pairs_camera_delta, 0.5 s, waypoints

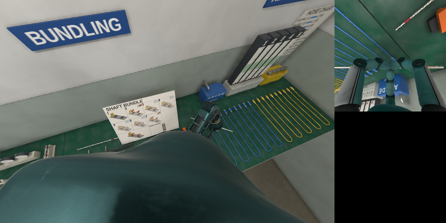R 277 88 749, 11 22 97, -65 -73 24, 2, tips 0 -7 137, 6 3 137, -12 7 137. Base. Camera 1578, 0 -47 -88

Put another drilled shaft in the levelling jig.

position x=-10 y=+22 z=+16 rotation rx=-15.9 ry=-11.0 rz=-11.5 grip=-2 thumb thumb_x=+0 thumb_y=+8 thumb_z=-6 index index_x=-11 index_y=-6 index_z=-9 middle middle_x=+12 middle_y=-7 middle_z=-9 | base forward=+0 left=+0 turn_left=+0.0
